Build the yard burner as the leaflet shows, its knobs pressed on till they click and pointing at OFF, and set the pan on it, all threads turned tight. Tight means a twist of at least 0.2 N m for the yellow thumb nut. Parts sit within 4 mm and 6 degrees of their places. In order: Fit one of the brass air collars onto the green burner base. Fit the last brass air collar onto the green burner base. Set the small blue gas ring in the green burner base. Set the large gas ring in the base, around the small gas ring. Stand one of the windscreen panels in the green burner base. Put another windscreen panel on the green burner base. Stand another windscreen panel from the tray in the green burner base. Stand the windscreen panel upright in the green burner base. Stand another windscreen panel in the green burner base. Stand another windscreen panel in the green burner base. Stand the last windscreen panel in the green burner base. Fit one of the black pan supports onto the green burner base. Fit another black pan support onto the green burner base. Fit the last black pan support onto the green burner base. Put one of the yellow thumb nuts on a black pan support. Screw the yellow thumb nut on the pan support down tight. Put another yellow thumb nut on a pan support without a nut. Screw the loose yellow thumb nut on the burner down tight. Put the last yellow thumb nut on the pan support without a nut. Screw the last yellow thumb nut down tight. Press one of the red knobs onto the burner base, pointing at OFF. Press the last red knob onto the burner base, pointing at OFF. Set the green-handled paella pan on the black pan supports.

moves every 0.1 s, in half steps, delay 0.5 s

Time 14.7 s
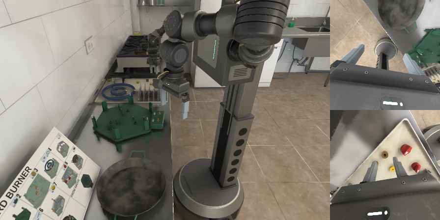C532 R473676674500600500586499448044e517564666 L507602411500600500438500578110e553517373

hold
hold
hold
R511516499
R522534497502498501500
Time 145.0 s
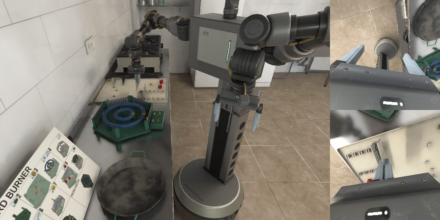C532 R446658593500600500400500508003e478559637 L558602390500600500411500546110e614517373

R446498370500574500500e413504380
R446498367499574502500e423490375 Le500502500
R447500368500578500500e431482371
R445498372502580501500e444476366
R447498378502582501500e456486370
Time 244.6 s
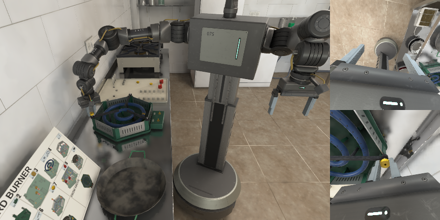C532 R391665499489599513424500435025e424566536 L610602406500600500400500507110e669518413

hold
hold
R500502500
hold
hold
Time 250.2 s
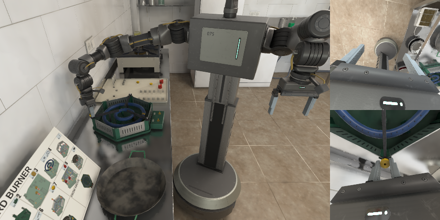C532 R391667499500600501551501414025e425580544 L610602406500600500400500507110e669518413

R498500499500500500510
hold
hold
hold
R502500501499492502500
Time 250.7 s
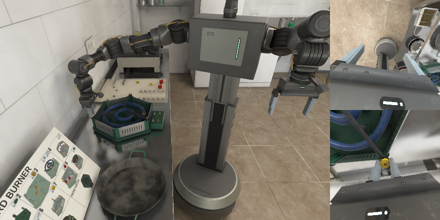C532 R391667499500600501505501400025e425581544 L610602406500600500400500507110e669518413

R502500501500452500500
R500498503500406500500e496484502
R500498500498376499500
R498498499498370499500
R500500500500368500500
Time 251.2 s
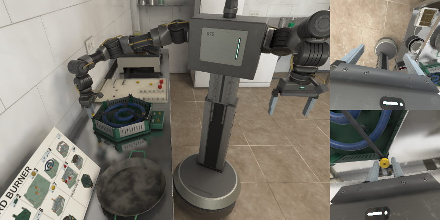C532 R390667499500600501505501400035e425581544 L610602406500600500400500507110e669518413

R500500500500368500500
R500500500500368500500
R500500500500370500500
R500500500500370500500
R501498498500368500500
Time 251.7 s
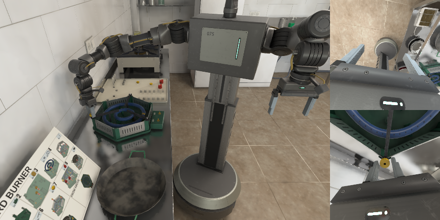C532 R390667499500600500578500437035e425579545 L610602406500600500400500507110e669518413

R501498498500368500500e496482495
R500498500500368500500
R499500502500370500500
R500500500500370500500
R500500500500368500500
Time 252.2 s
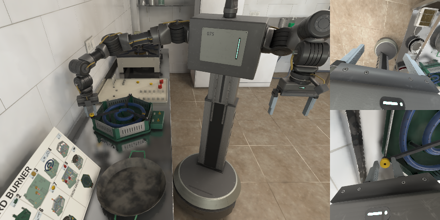C532 R390667499500600500591500541035e424577544 L610602406500600500400500507110e669518413

R500500500500370500500
R502500501500370500500
R500500500500368500500e498482493
R500498500500368500500
R500498500500368500500
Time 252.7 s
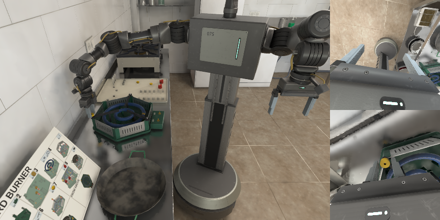C532 R390667499500600500504500600035e424573543 L610602406500600500400500507110e669518413

R502500501500368500500
R500500500500368500500
R500500500500370500500
R500500500501378498500
R500500500501418498500
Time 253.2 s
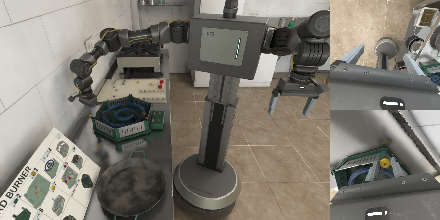C532 R390667499500600500413500549035e424570542 L610602406500600500400500507110e669518413

R500498500500462500500
hold
hold
hold
R502500501500502500465
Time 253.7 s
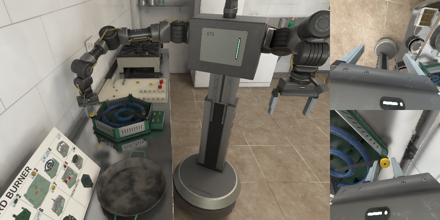C532 R390667499500600501415500448035e423567541 L610602406500600500400500507110e669518413

hold
R500500500
hold
R500500500500526500500
R500500500500574500500
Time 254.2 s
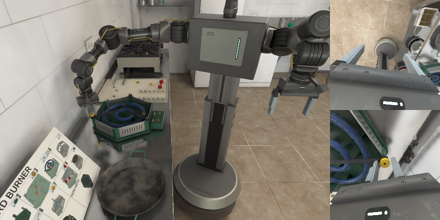C532 R390667499500600500419500441035e423566541 L610602406500600500400500507110e669518413

R500500500500614500500e502508504
R500500500500630500500
R500500500500632500500
R500500500500634500500
R500500500500634500500
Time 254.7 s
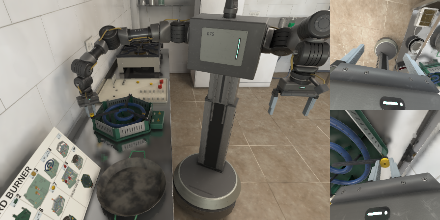C532 R390667499500600500413500451025e423566541 L610602406500600500400500507110e669518413

R500500500500634500500
R500500500500636500500
R500500500500634500500
R500500500500634500500e500508503
R501500498500632500500
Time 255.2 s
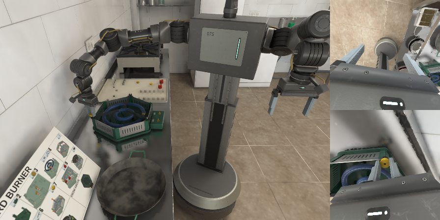C532 R390667499500600500415500553025e424569542 L610602406500600500400500507110e669518413

R501500498500634500500
R501500498500634500500
R501500498500634500500
R500500500500634500500
R500500500502634501500
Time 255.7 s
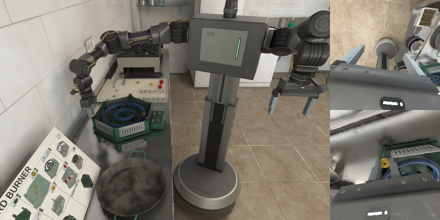C532 R390667499501600500512500599025e424573543 L610602406500600500400500507110e669518413

R500500500500634500500
R500500500500634500500e500506497
R501500498500634500500
R501500498500634500500
R501502498500634500500
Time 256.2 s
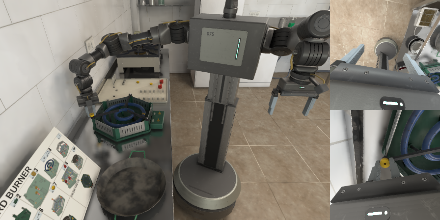C532 R390667499500600499594500533025e424576544 L610602406500600500400500507110e669518413

R500500500500606500500
R500500500500560500500
hold
hold
hold
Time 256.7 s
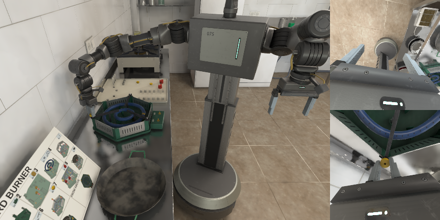C532 R390667499500600500571500429025e425579545 L610602406500600500400500507110e669518413

R500500500500500500510
hold
hold
hold
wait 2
R502500501500474500500
